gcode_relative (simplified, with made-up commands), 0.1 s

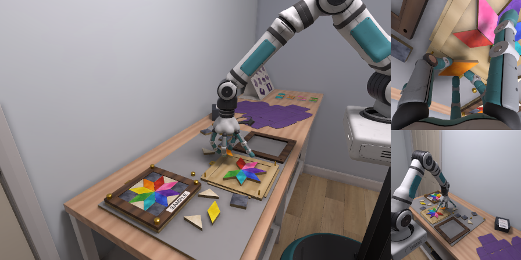R 572 161 72, 1 0 -100, 38 92 0, 36, tips 0 -26 147, 105 -34 136, 15 22 147, -15 20 146, -107 -35 134. Base. Camera 295 937 520, 43 -81 -40, -89 -46 -3

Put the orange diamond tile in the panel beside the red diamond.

G91 G1 X-7.4 Y6.8 Z-3.4 A0.1 B0.3 C1.9 S33.0
